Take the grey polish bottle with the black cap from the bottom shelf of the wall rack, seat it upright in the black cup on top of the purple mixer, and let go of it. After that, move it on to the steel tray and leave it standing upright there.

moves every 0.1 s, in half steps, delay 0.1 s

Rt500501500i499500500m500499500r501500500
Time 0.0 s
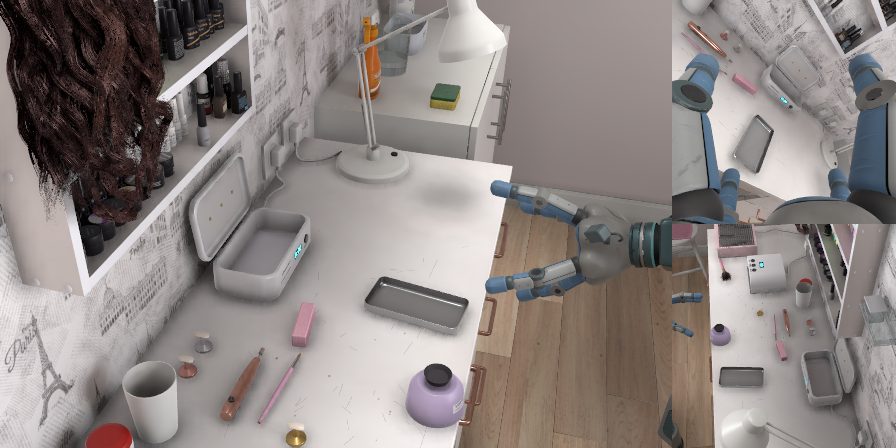C533 R563652473415529544542489590160t500407658i593500658m500593658r407500658e654598479

R491496504498500501500t500512500i488500500m500488500r512500500
R476490512495500503500
R457482521492500506500t500511500i489500500m500489500r511500500
R441476527489498511500t500510499i490500499m500490499r510500499
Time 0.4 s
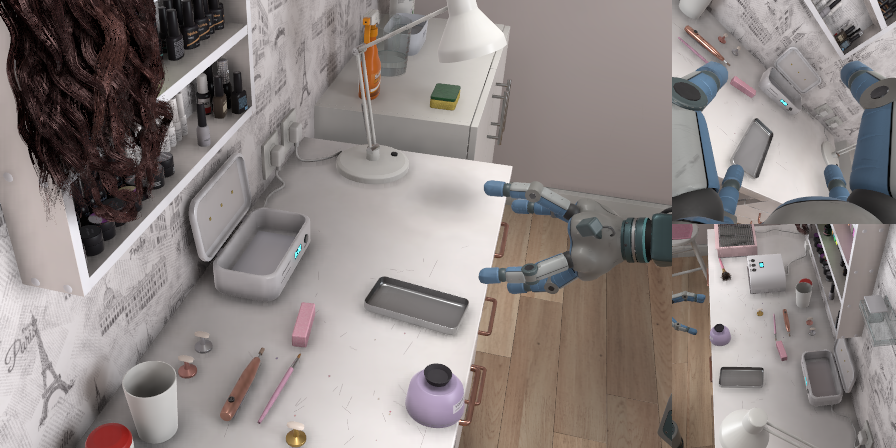C533 R558649476414529543543493590144t500419658i582500658m500582658r418500658e653598480

R431472531484498514500t500511500i490500500m500489500r511500500
R428470534481498516500t500511500i489500500m500489500r511500500
R428470534478498519500t500512500i489500500m500489500r511500500
R428472534476496520500t500511500i489500500m500489500r511500500
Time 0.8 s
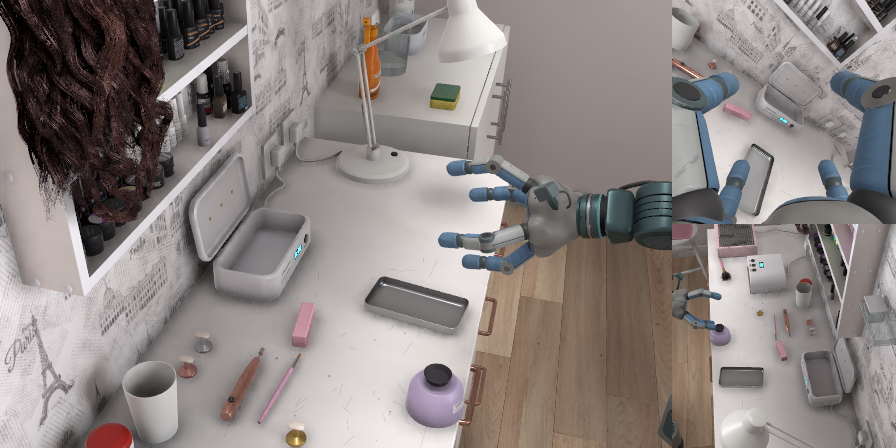C533 R542643482411524539542510590119t500432658i570500658m500570658r430500658e651597483

R428472534476496520500t500511500i489500500m500489500r511500500
R428472534475496522500t500512500i489500500m500489500r511500500
R426472534473496522500t500512500i489500500m500489500r511500500
R426474534473498522500t500512500i489500500m500489500r511500500
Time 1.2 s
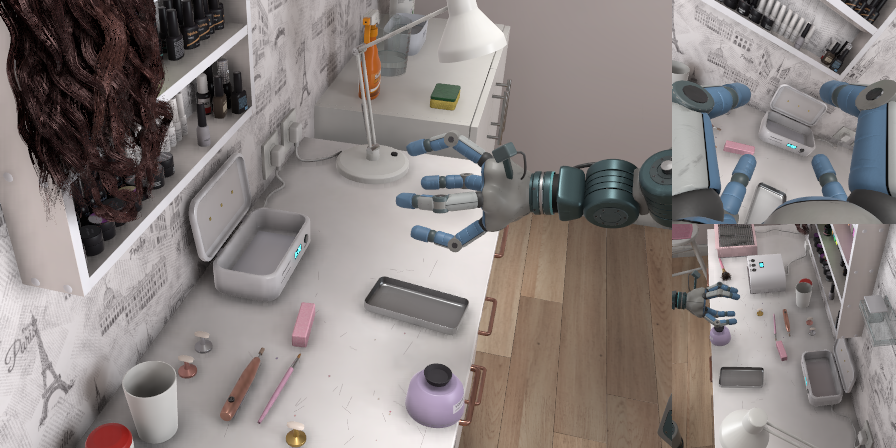C533 R526637489407517533537533587092t500447658i558500658m500557658r443500658e646598484

R426474534475498522500t500512500i488500500m500488500r512500500
R425476531475496522500t500512500i488500500m500488500r512500500
R425478533476496520500t500513500i487500500m500487500r513500500
R425480531476496518500t500512500i487500500m500487500r513500500
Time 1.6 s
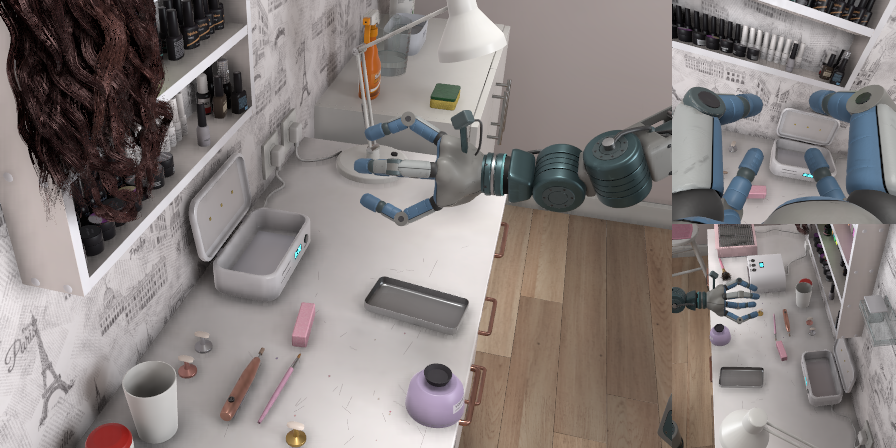C533 R510632496405509529529554579063t500461658i544500658m500544658r456500658e636601485

R424480529478498519500t500506500i487500500m500487500r513500500
R423480531481498518500t500504500i494500500m500494500r506500500
R423484531484498512500i494500499m500494499r506500499
R423484531489498509500t500505499i494500498m500494498r506500498
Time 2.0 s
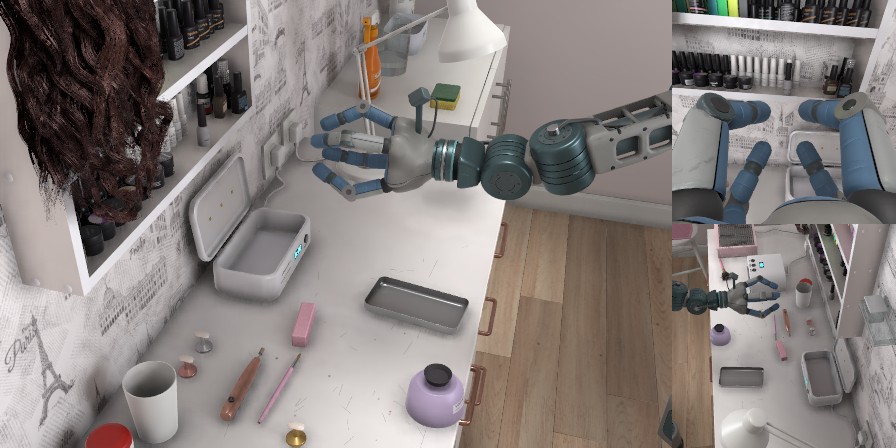C533 R493627503404502528522568570045t500469658i533500658m500533658r467500658e623606486

R422486526494498507500t500501500i497500500m500497500r503500500
R423490525i499500500m500499500r501500500
R436494520499500502500
R455498515t500499500
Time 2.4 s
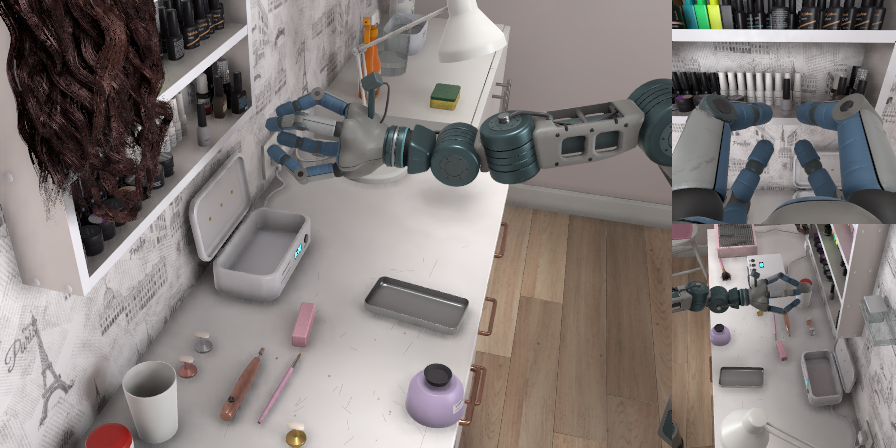C533 R477625508404500527519570568041t500470658i530500657m500530657r470500657e610612487

R475500508
R491500502
hold
hold
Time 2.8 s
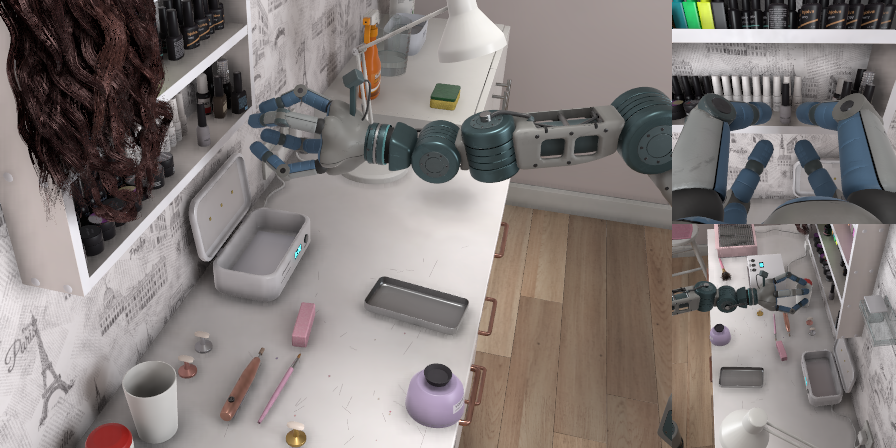C533 R473625509404500527519570568042t500469658i530500657m500530657r470500657e607614487

R496500499
R486496505
R470492511
R451490520
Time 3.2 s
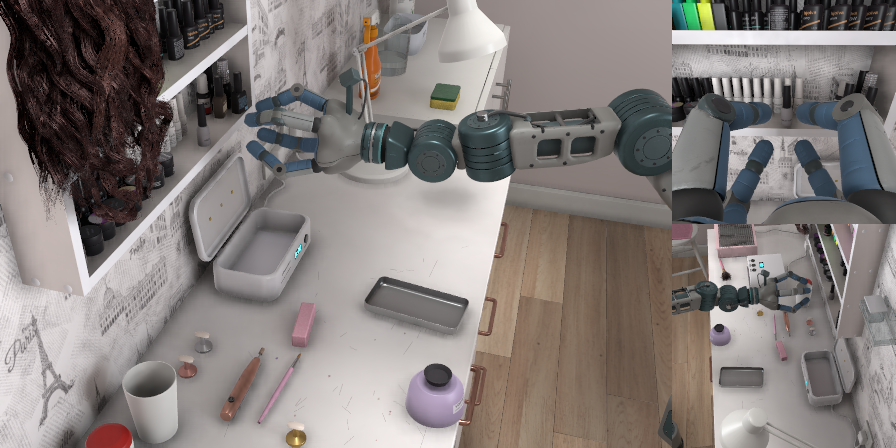C533 R470624510404500527519570568042t500469658i530500657m500530657r470500657e604615487

R438488522
R434490521
R441492519
R455496515
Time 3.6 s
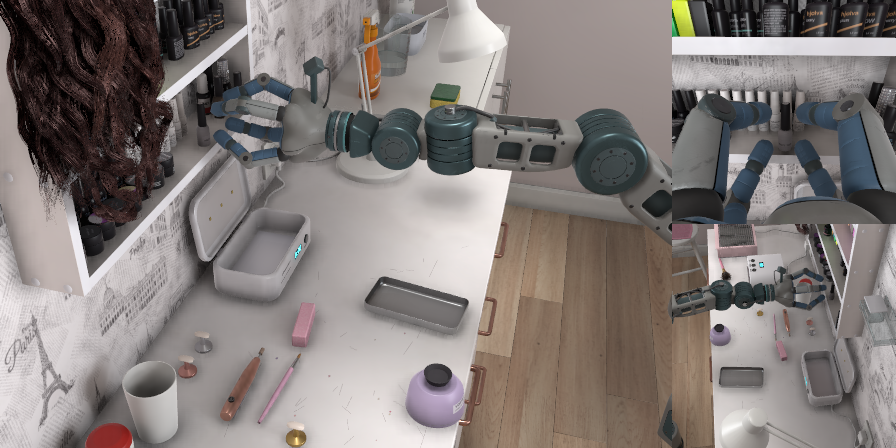C533 R456622515404500527519570568042t500469658i530500657m500530657r470500657e590624487

R466498511
R473498509498498501500
R479500507
R488500505500500500500
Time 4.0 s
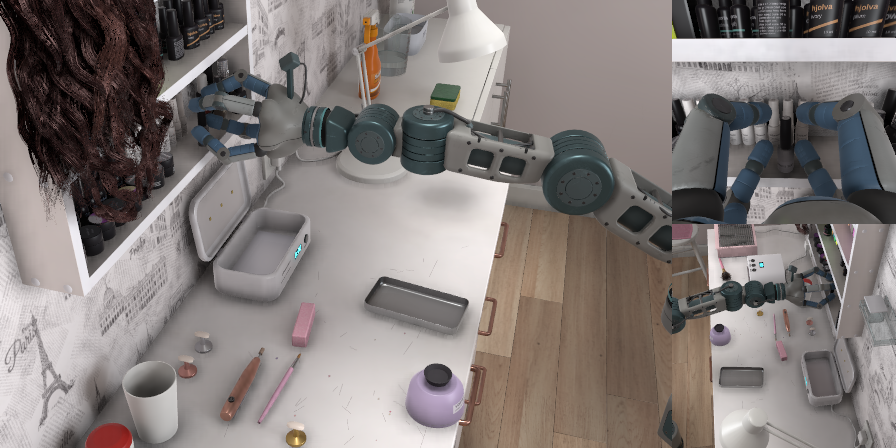C533 R450622517403500526519571568042t500469658i530500657m500530657r470500657e583631486

hold
hold
hold
hold
hold
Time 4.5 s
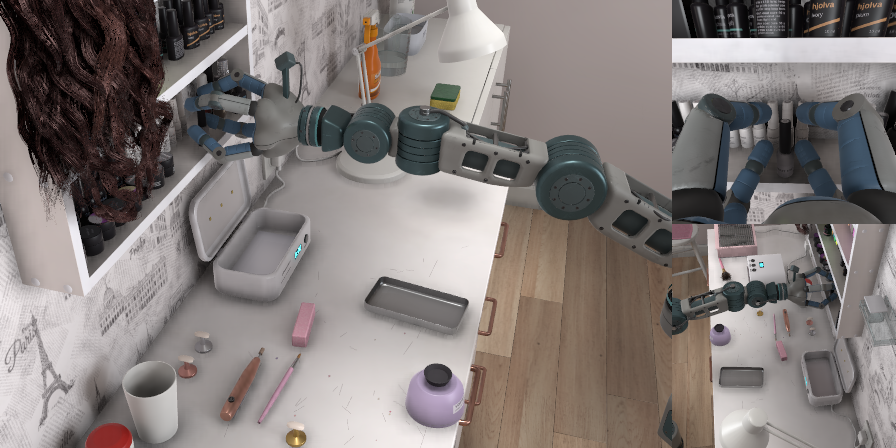C533 R449622517404500526519571568042t500469658i530500657m500530657r470500657e582632486

R504498501t500505500i495500500m500495500r505500500
R506498502
R506500502t500505500i495500500m500495500r505500500
R502500499t500505500i495500500m500495500r505500500
Rt500505500i495500500m500495500r505500500
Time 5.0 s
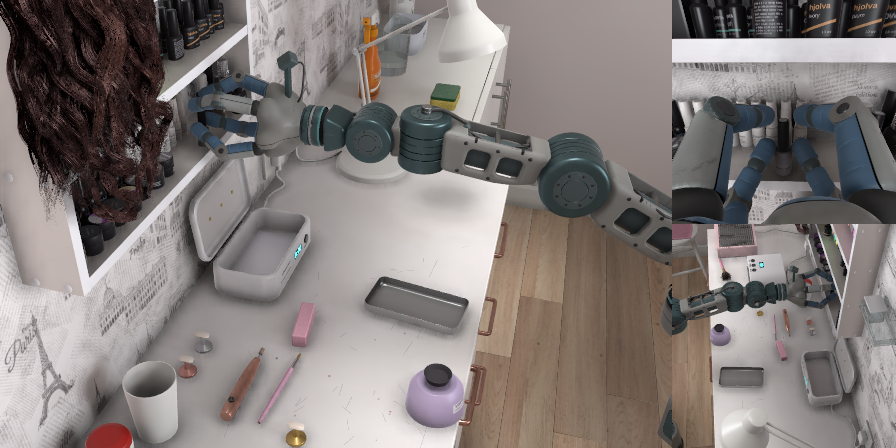C533 R450622517404500526519571568032t500475658i526500657m500525657r474500657e583631487

Rt500505500i495500500m500495500r505500500
Rt500505500i495500500m500495500r505500500
Rt500505500i495500500m500495500r505500500
Rt500503500i495500500m500500499r500500499
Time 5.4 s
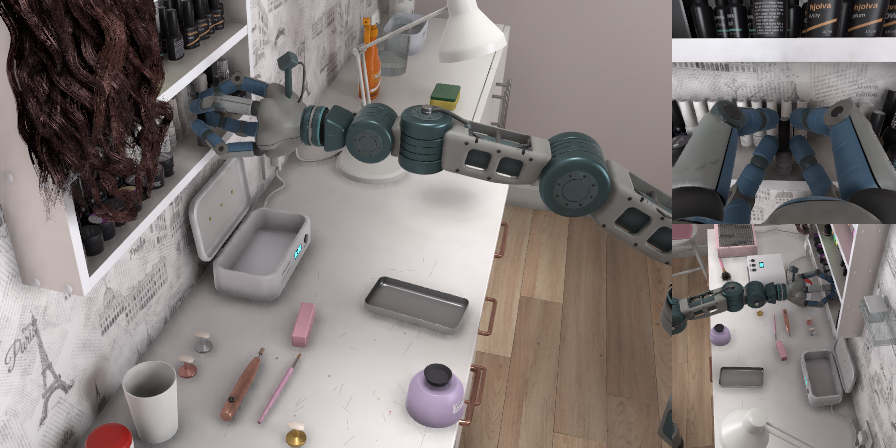C533 R450622517404500526519571568022t500480658i521500658m500521658r479500658e583631487

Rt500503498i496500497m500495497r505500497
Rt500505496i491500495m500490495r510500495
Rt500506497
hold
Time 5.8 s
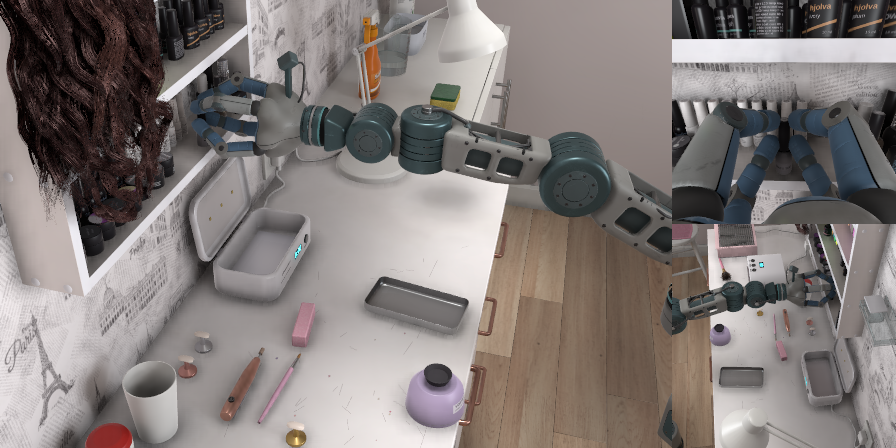C533 R450621517404500526519571568019t500482657i519500657m500519657r481500657e583631487

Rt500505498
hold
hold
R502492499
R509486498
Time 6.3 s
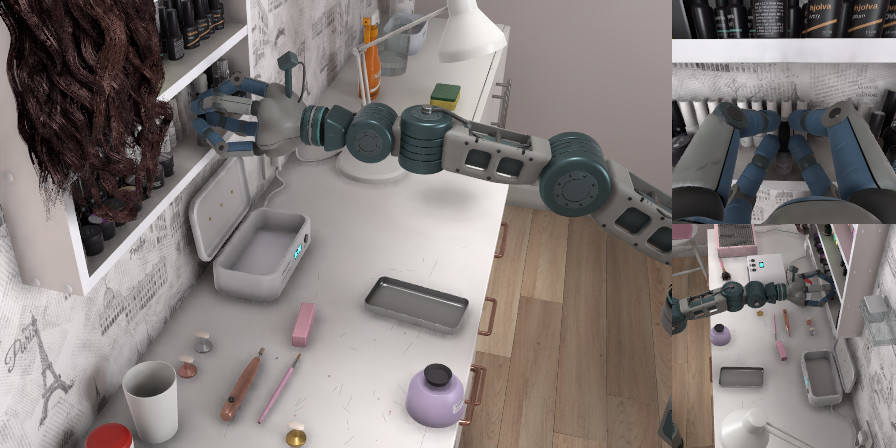C533 R450621517404500526519571568018t500482657i519500657m500519657r481500657e584630487

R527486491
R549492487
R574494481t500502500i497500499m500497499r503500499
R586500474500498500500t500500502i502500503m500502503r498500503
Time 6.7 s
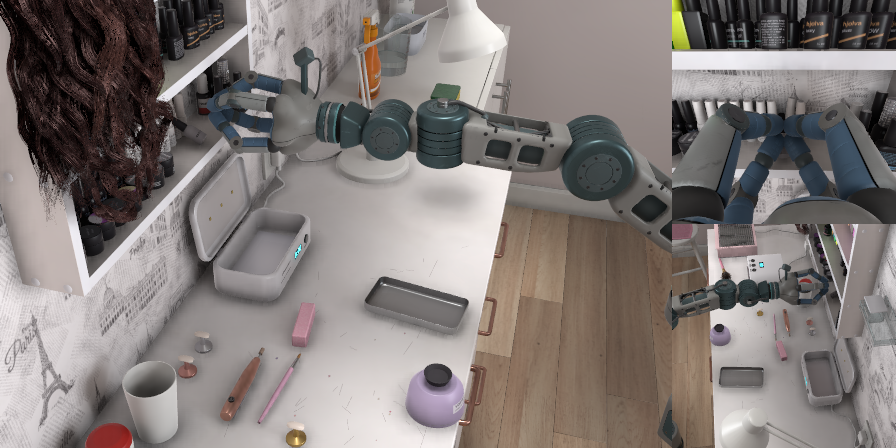C533 R460619514404500526518571568007t500487655i512500654m500512654r488500654e595621488

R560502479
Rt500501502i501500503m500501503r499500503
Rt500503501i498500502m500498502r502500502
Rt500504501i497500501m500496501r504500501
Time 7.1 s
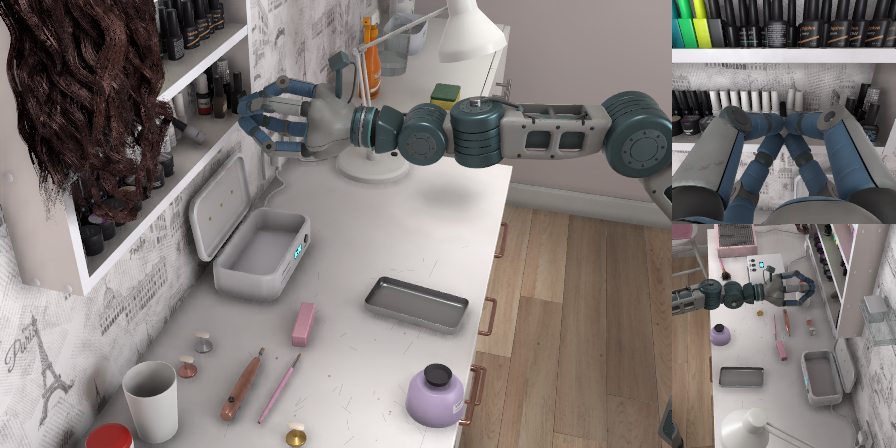C533 R468620511403500525518571568007t500487658i514500657m500514657r486500657e602616488

Rt500505500i495500500m500495500r505500500
Rt500506499i494500499m500494499r506500499
Rt500501500i499500500m500499500r501500500
Rt500498500i502500500m500502500r498500500
Ri502500500m500502500r498500500
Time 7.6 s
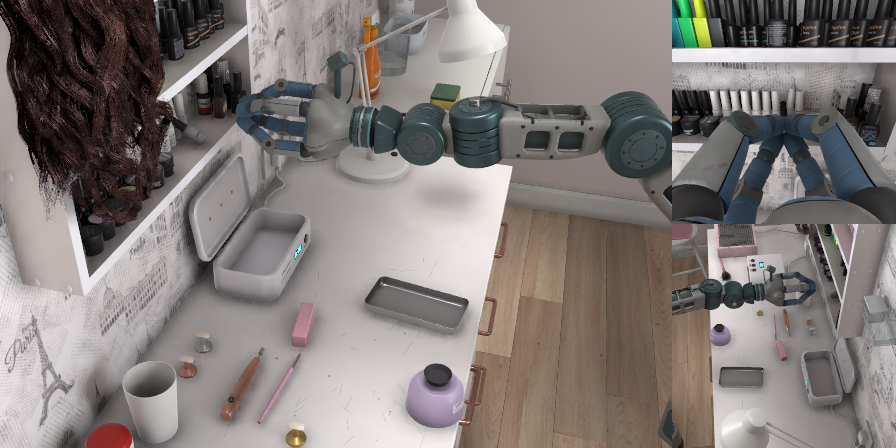C533 R468619511403500525518571568006t500488659i513500659m500513659r487500659e602616488

Rt500498500i502500500m500502500r498500500
Rt500498500i502500500m500502500r498500500
Rt500498500
Rt500498500i502500500m500502500r498500500
Rt500498500i502500500m500502500r498500500
Rt500498500
Rt500498500i502500500m500502500r498500500
Rt500498500i502500500m500502500r498500500
Rt500498500
Rt500498500i502500500m500502500r498500500
Rt500494499i504500500m500504500r496500500
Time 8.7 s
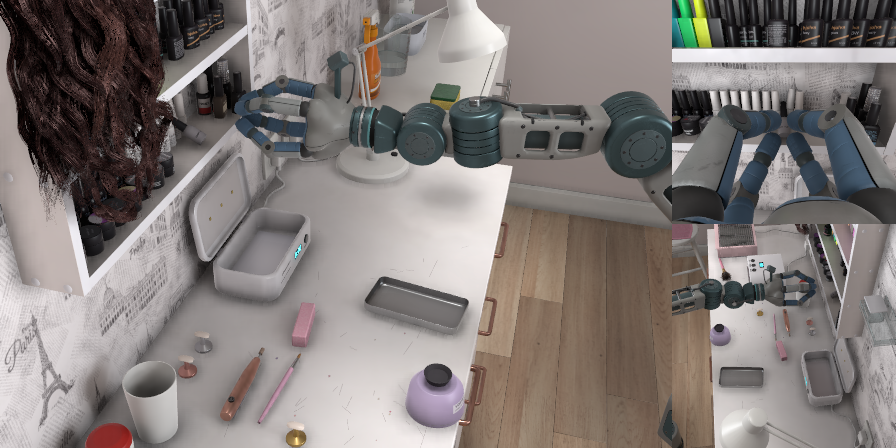C533 R468619511403500525518571568017t500482659i518500659m500518659r482500659e602616488

R498508501499500498500i504500500m500504500r496500500
R491518504500500494500t500494499i504500500m500504500r496500500
R484530506497498489500t500495499i504500500m500504500r496500500
R481540509496498484500t500495498i504500499m500504499r496500499
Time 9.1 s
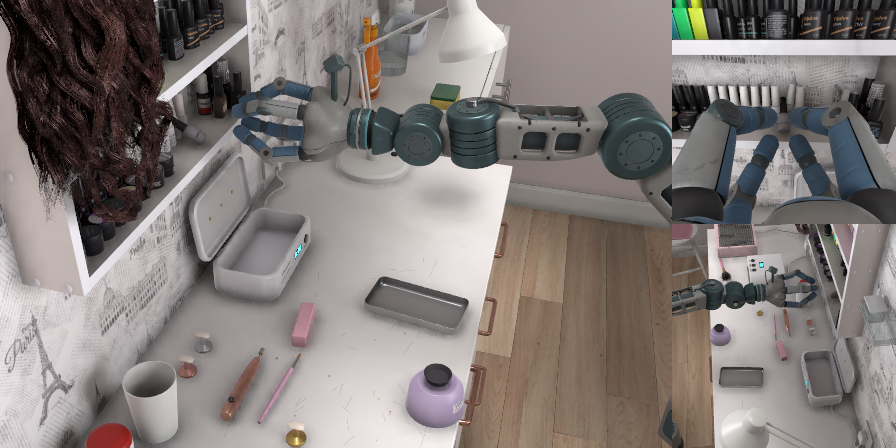C533 R466623512403505525521571567028t500475658i523500659m500522659r477500659e600617488

R479544509495498480500t500494499i504500500m500504500r496500500
R477542508495498480500t500492500i504500500m500504500r496500500
R482534505496498484500t500490501i504500499m500505500r495500500
R488526507498498491500t500489501i504500499m500505500r495500500
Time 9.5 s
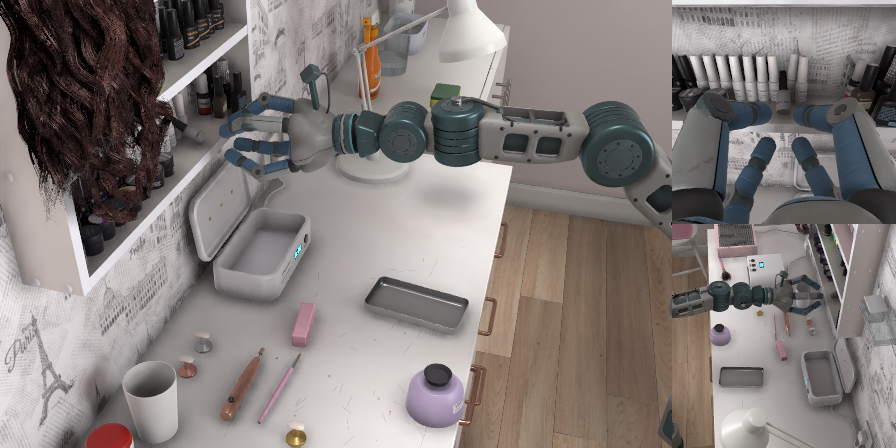C533 R461632514405519523530569566041t500467657i527500658m500527659r473500659e595621489

R493514504499498496500i504500499m500506500r495500500
Ri504500499m500506500r494500500
Ri504500500m500507501r493500501
Ri505500500m500507501r493500501
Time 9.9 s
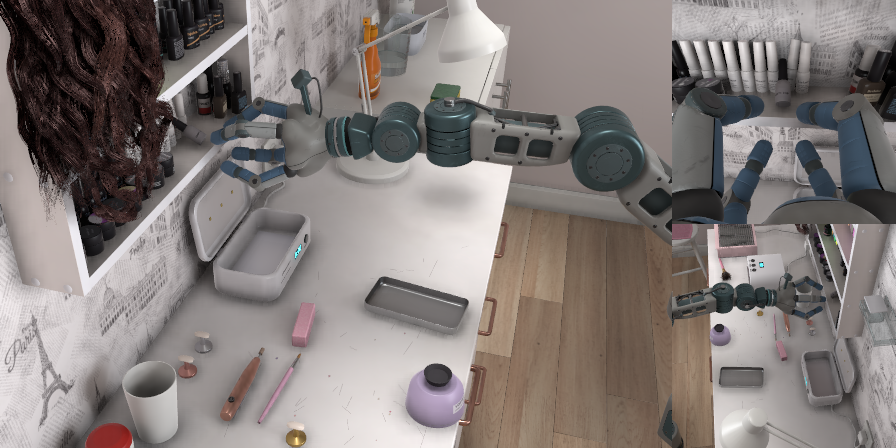C533 R460634514405521522530569566056t500459658i532500657m500534659r466500659e594622489

Ri505500500m500504499r496500499
Ri506500500m500507500r493500500
Ri506500500m500510502r490500502
Ri505500500m500510502r490500502
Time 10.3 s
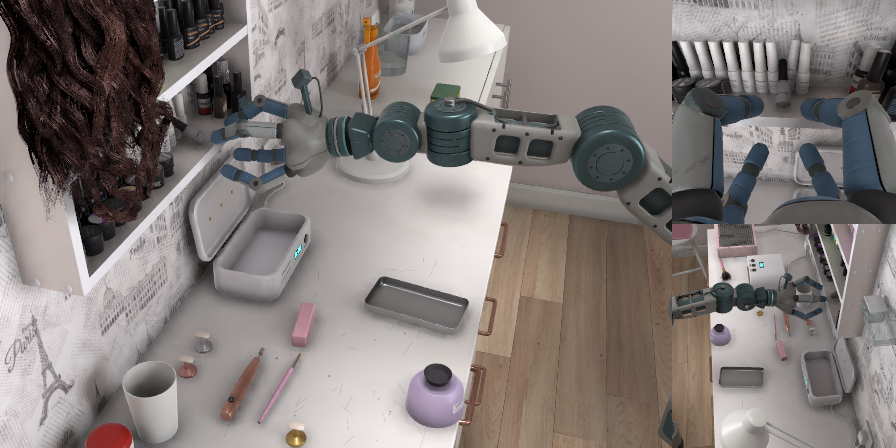C533 R460634514405521522530569566063t500459658i538500657m500541659r459500659e594622489

Rm500510501r490500501
Rm500510501r490500501
Rm500510501r490500501
Rm500510500r490500500
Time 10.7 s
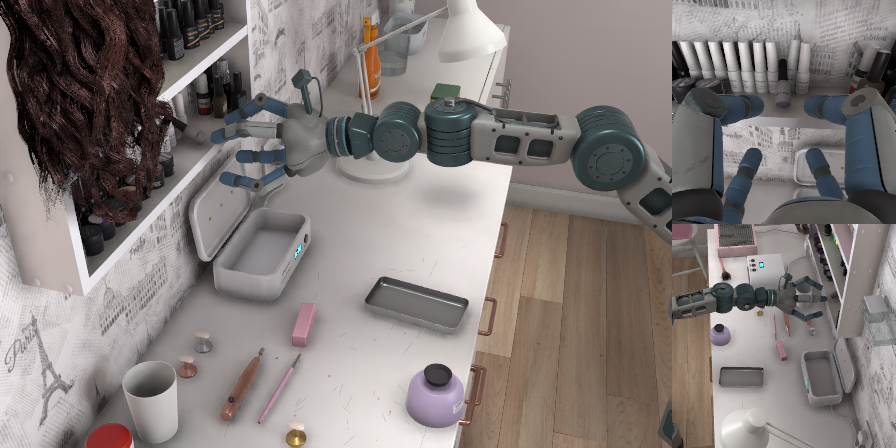C533 R460634514405521522530569566075t500459658i541500657m500553661r447500661e594622489

Rm500510500r490500500
Rm500510500r490500500
Rm500510499r490500499
Rm500510499r490500499
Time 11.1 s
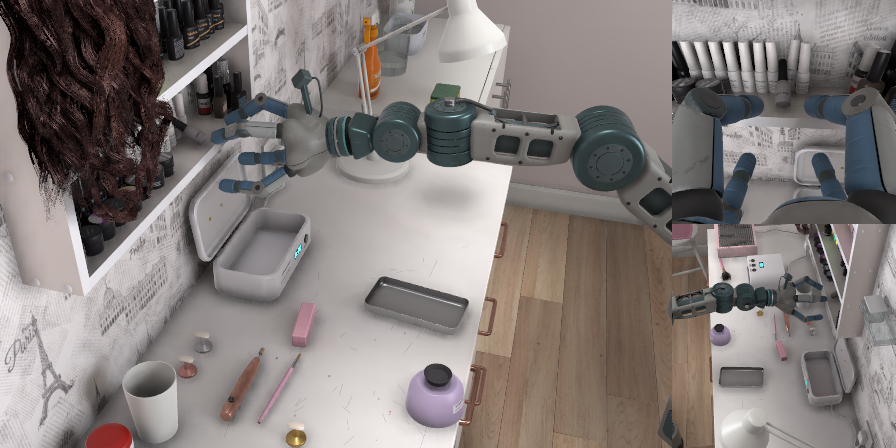C533 R460634514405521522530569566086t500459658i541500657m500564661r436500661e594622489

Rm500510499r490500499
Rm500510498r490500498
R489500503m500510498r490500498
R475502508m500509498r491500498
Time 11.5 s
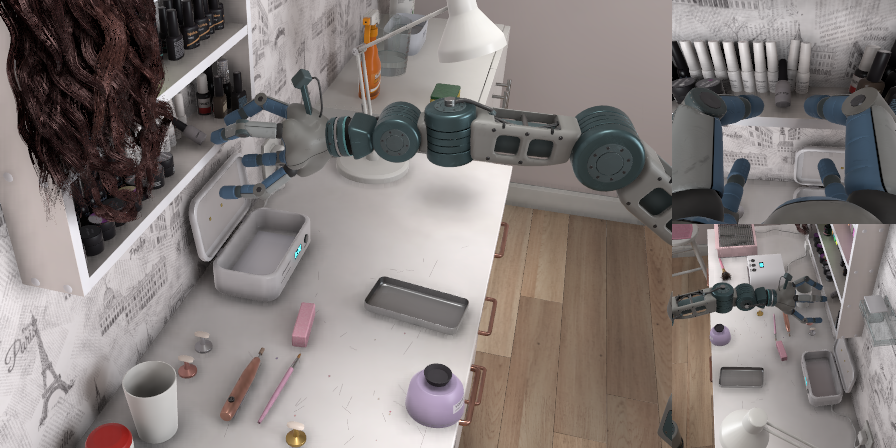C533 R459634515405521522530569566098t500459658i541500657m500575659r424500659e593622489

R462504508m500508498r493500498
R458502509500502500500m500505499
R462502508
R472502505
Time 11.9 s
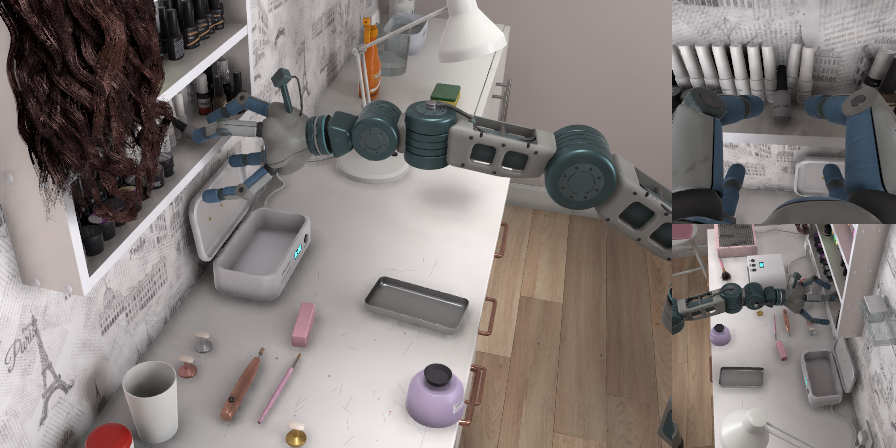C533 R451635516405521523531569565105t500459658i541500657m500583658r418500658e583631487

R479500507r499500500
R480500505
R486502505
R496500501
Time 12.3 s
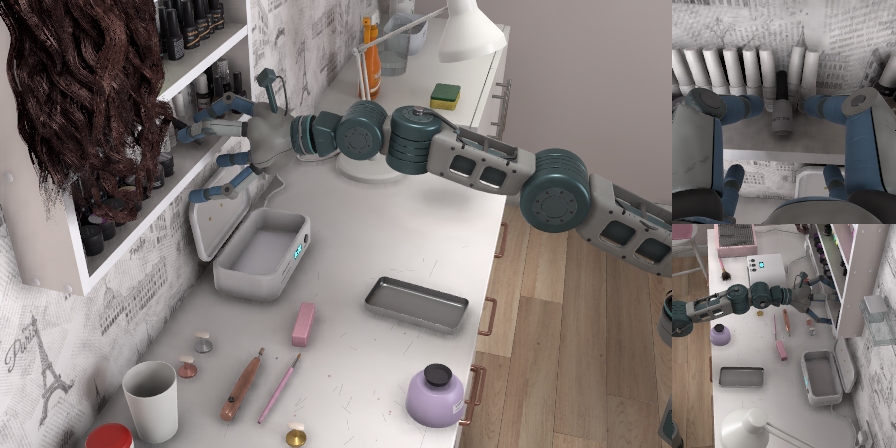C533 R447636517405521523531569565105t500459658i541500657m500583658r417500657e577638486

R501496502
hold
Rt500504500i496500500
Rt500505502i496500501
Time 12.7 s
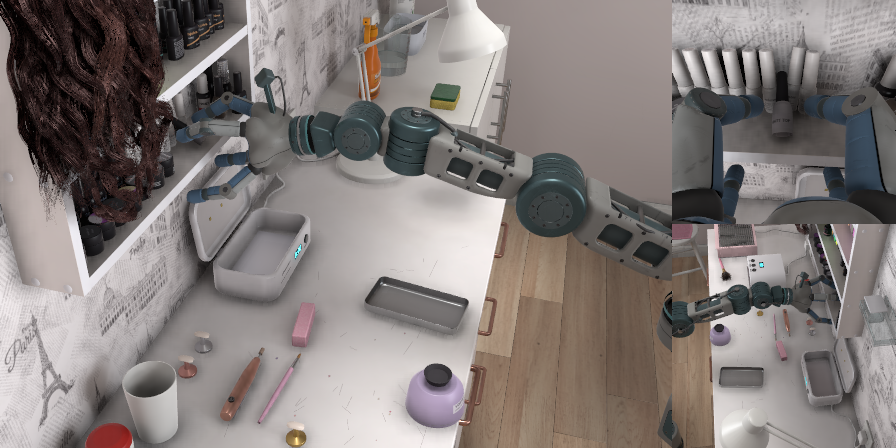C533 R447635517405521523531569565104t500459658i541500657m500583658r417500657e577639486

Rt500505502
Rt500505502i496500501
Rt500505502i496500501
Rt500505502i496500501
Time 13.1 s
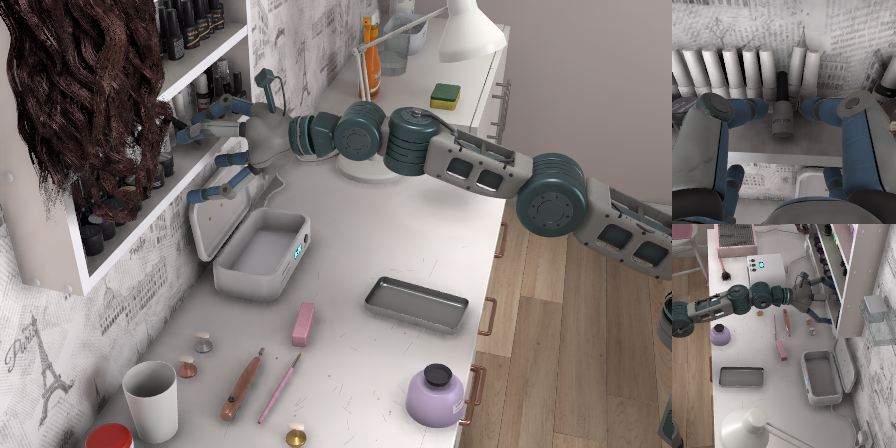C533 R447635517405521523531569565098t500466660i536500659m500583658r417500657e577639486

Rt500505502i496500501
Rt500506501i496500501
Rt500508500i496500501
Rt500510499i496500501
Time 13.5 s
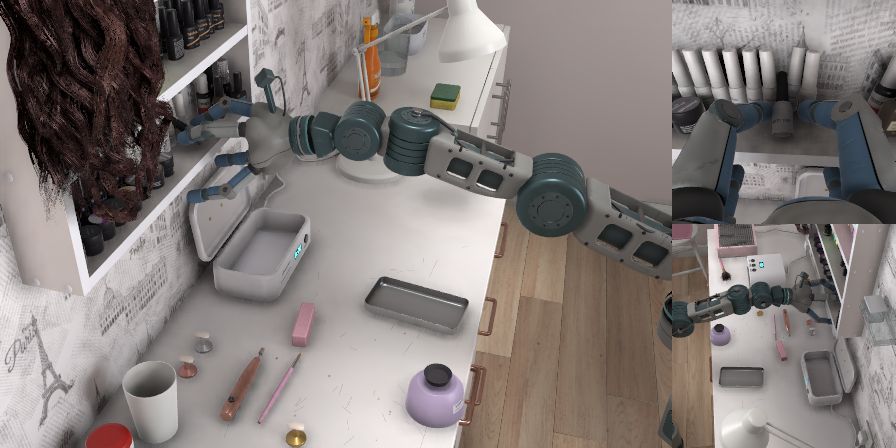C533 R447635517405521523531569565091t500473662i531500660m500583658r417500657e577639486

Rt500511498i496500501
Rt500512497i496500501
Rt500513496i496500501
Rt500514494
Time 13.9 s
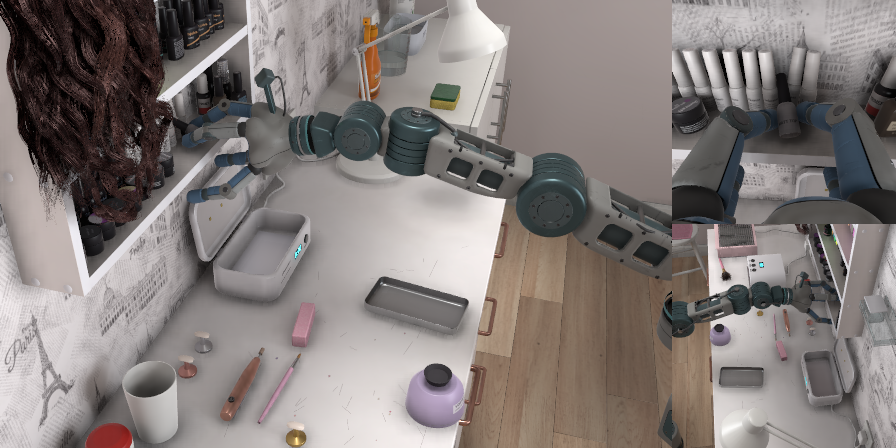C533 R447635517405521523531569565079t500485660i530500662m500583658r417500657e577639486

Rt500515493
Rt500516491i496500500
Rt500514491
Rt500511493i495500500
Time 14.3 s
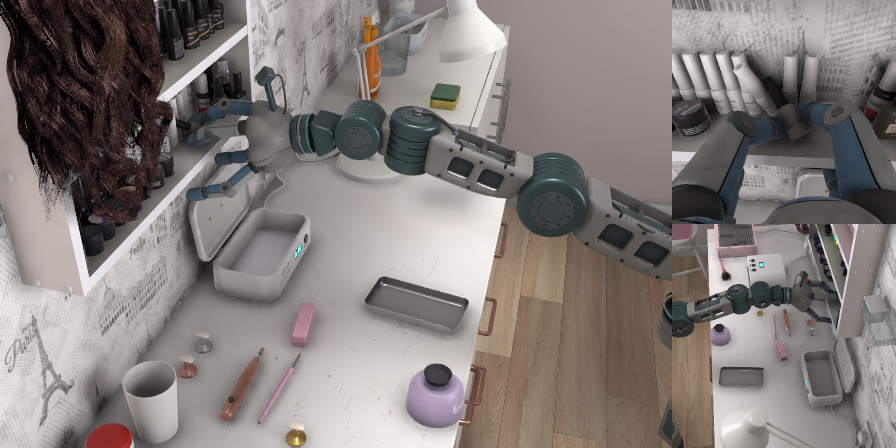C533 R447634517405520523530569565068t500496655i531500663m500583658r417500657e577638485

Rt500505497
Rt500499501
Rt500493504
Rt500488506
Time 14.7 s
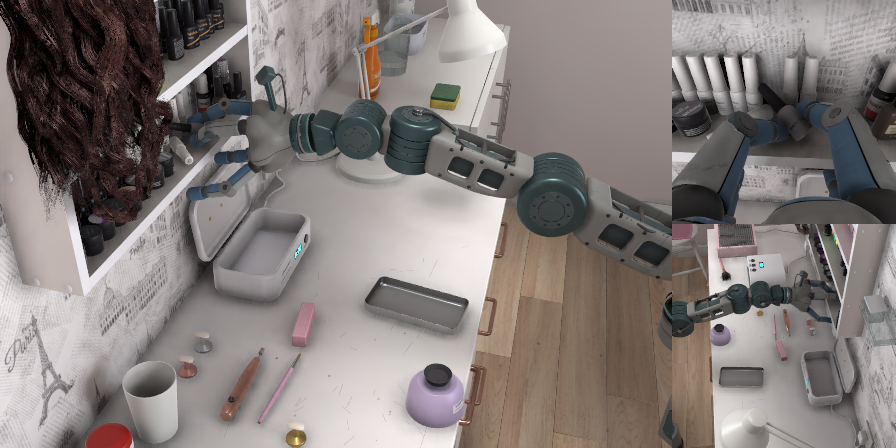C533 R447634517405520523531569565070t500494656i531500664m500583658r417500657e577638486

Rt500487506i495500499
Rt500490505
Rt500498501i497500500
Rt500508497i497500500
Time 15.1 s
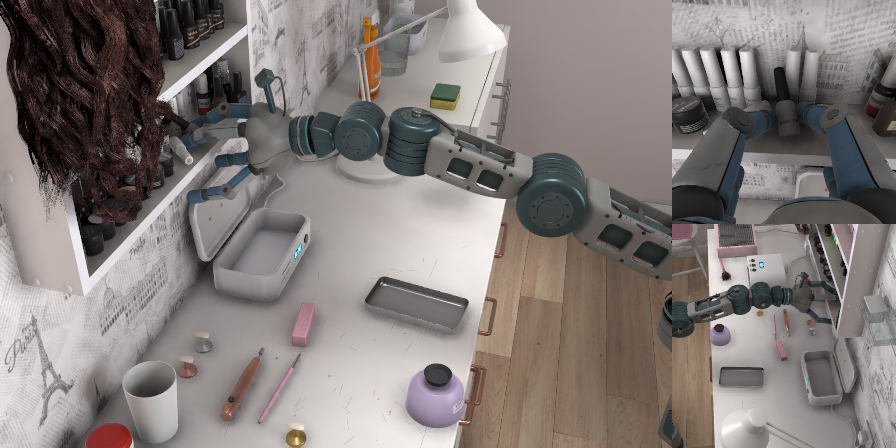C533 R447635517405521523531569565083t500481662i527500663m500583658r417500657e577639486

Rt500515493i498500500
Rt500516492
Rt500516492i497500500
Rt500514492i496500500
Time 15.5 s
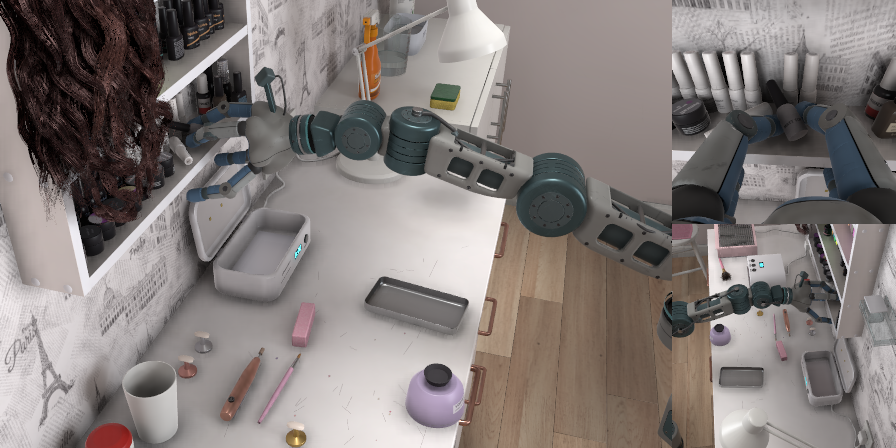C533 R447634517405520523531569565072t500492657i529500664m500583658r417500657e577638485

Rt500511493
Rt500507495
Rt500502498
Rt500497501
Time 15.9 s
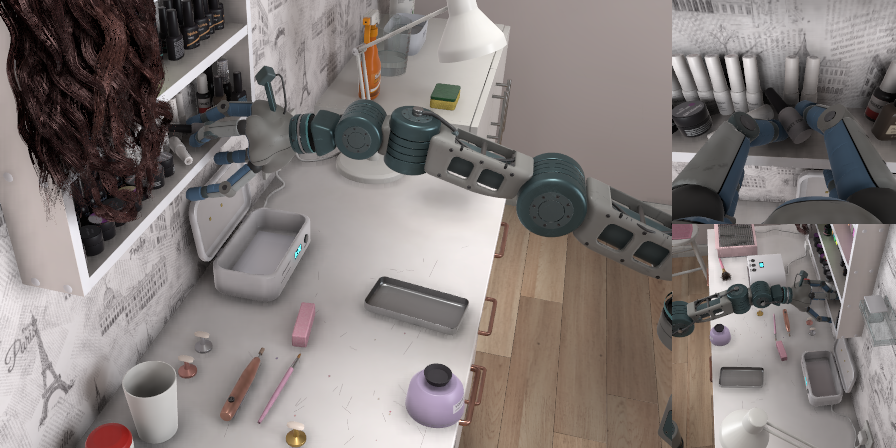C533 R447634517405520523530569565069t500495655i529500665m500583658r417500657e577638485

Rt500493503
Rt500490504
Rt500491505
hold
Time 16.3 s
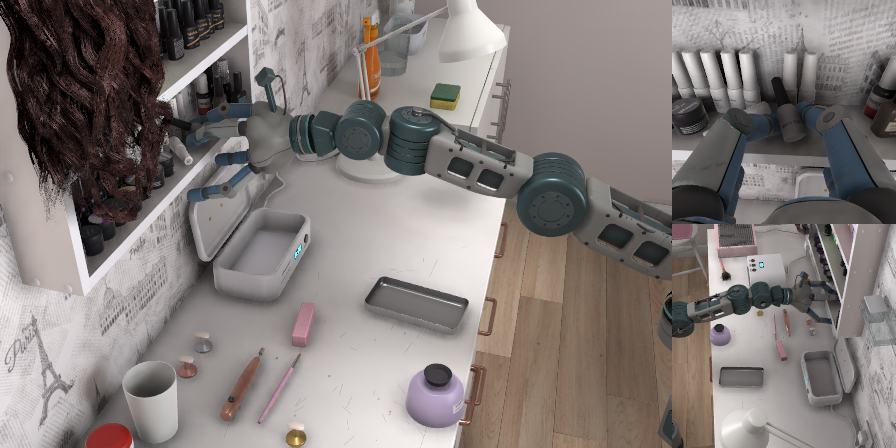C533 R447635517405521523531569565079t500485659i526500665m500583658r417500657e577639486

Rt500502501i497500500
Rt500510497i497500500
Rt500514494
Rt500516492i497500500
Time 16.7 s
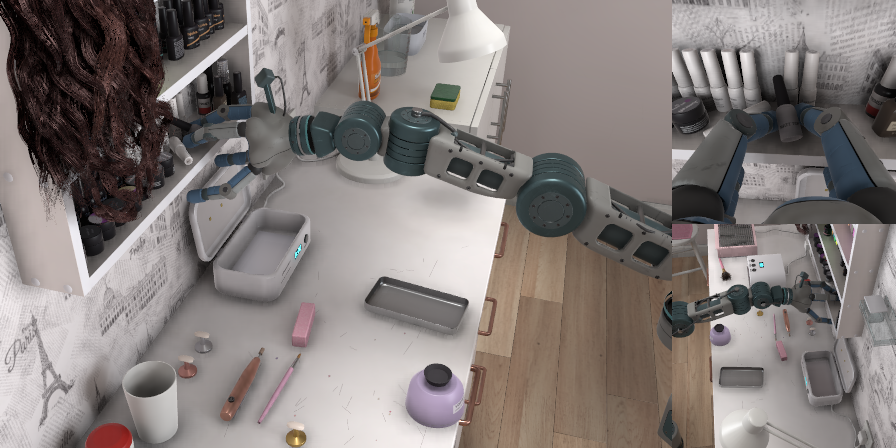C533 R447635517405521523531569565076t500488660i526500665m500583658r417500657e577639486

Ri496500499
Rt500510494i495500499
Rt500506495
Rt500503497
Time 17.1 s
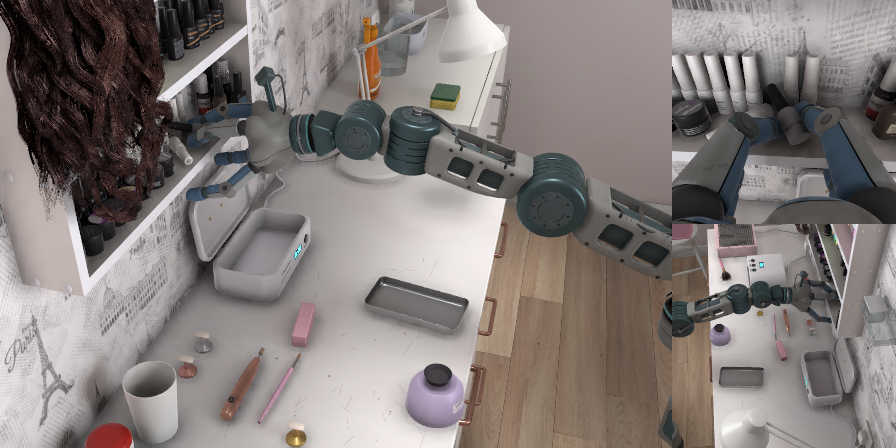C533 R447634517405520523530569565071t500493657i527500666m500583658r417500657e577639485

Rt500500498
Rt500499499
Rt500498500
Rt500499501
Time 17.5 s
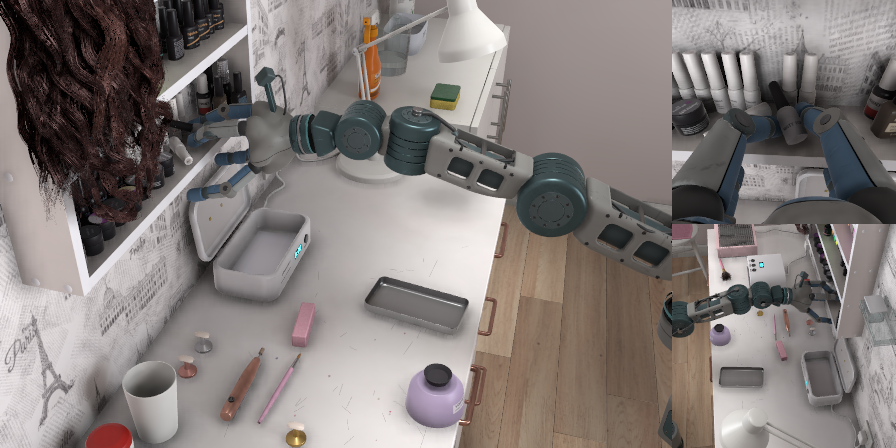C533 R447635518405520523531569565074t500489656i526500666m500583658r417500657e577639486

Rt500501502
Rt500505500
Rt500506500
Rt500508498i496500499
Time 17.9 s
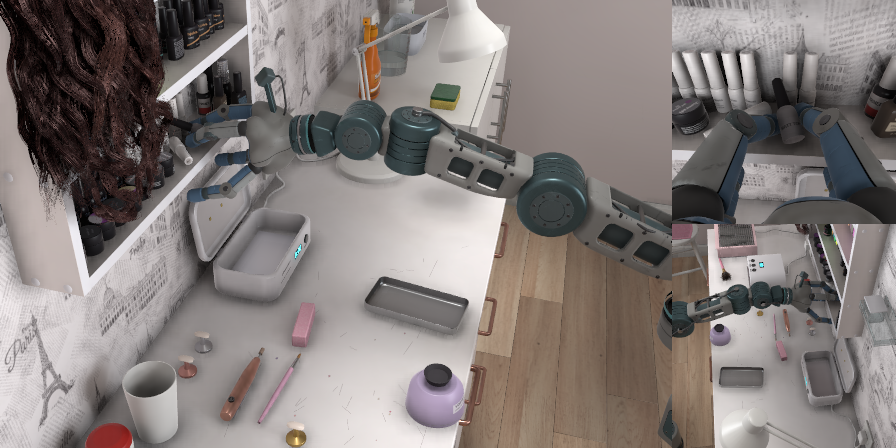C533 R447635517405520523531569565074t500489659i525500666m500583658r417500657e577638486

R499504502t500508497
Rt500507495
Rt500502497i495500499
Rt500498499
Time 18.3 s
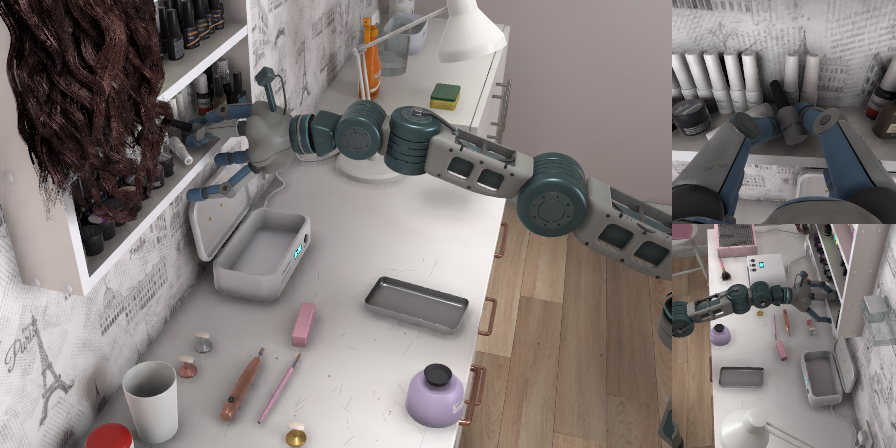C533 R447634517405520523531569565073t500491658i526500666m500583658r417500657e577639486

Rt500497499
R500504500t500499498
Rt500502497
Rt500506498
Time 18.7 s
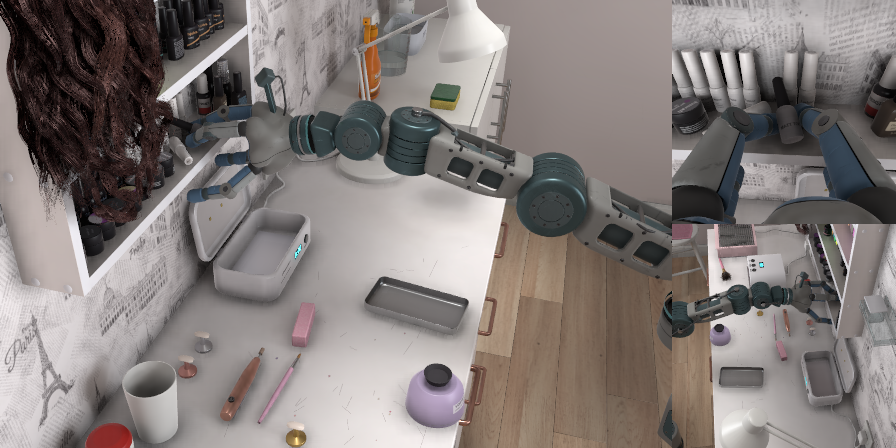C533 R447635517405521523531569565077t500487657i524500666m500583658r417500657e577639486

R500500500t500508499i496500500
Rt500506500
Rt500506500i495500499
Rt500506499
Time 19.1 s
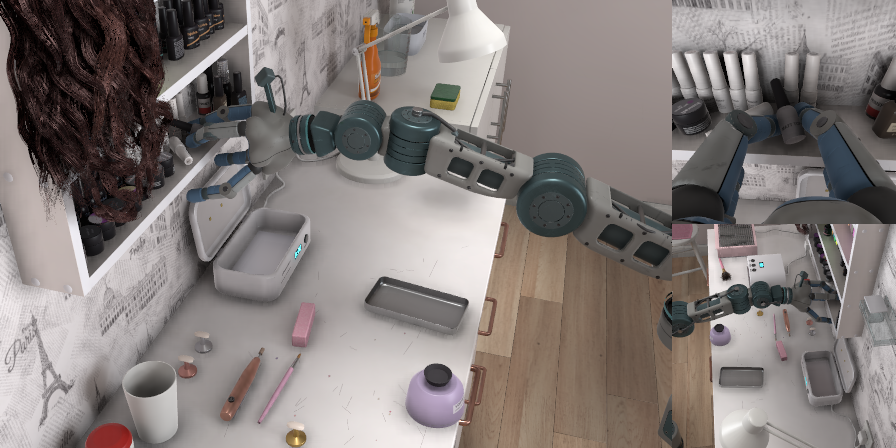C533 R447635517405521523531569565074t500490659i526500667m500583658r417500657e577638485

Rt500507498
Rt500507496
Rt500503497
Rt500498499
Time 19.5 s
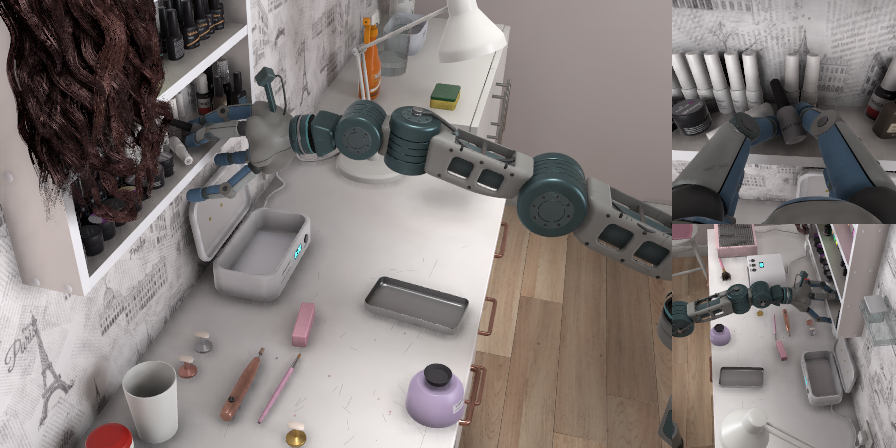C533 R447634517405520523531569565073t500491659i526500666m500583658r417500657e577639485

Rt500496499
hold
Rt500501497
Rt500506497
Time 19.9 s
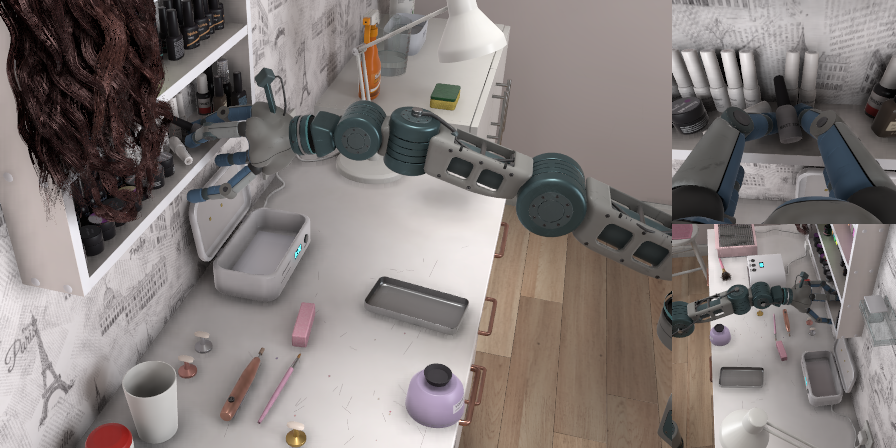C533 R447635517405521523531569565078t500486658i524500666m500583658r417500657e577639486

R500500500t500510497
Rt500506500
Rt500506500
Rt500506500i495500499
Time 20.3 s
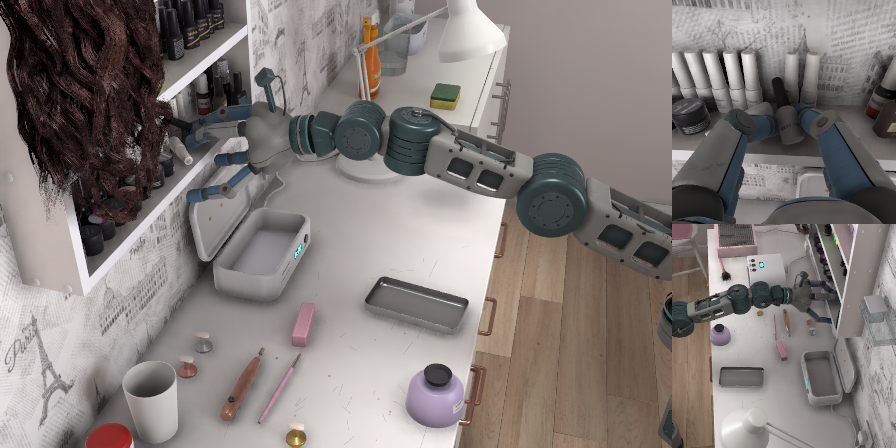C533 R447635517405521523531569565075t500489659i524500666m500583658r417500657e577639485

Rt500507498
R501500502t500508496
R504494501t500506496
R508492502t500502497
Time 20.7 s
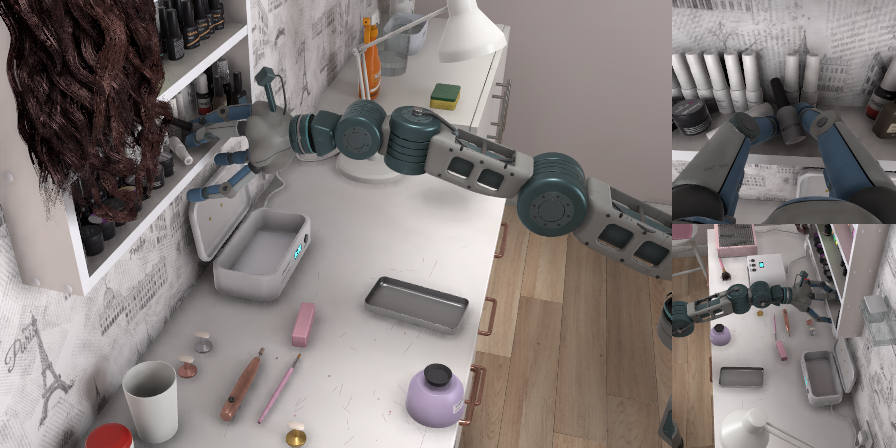C533 R447634517405521523531569565072t500492658i526500667m500583658r417500657e577638485

R506494502t500497499
R502496501t500495500
Rt500496499
Rt500499499
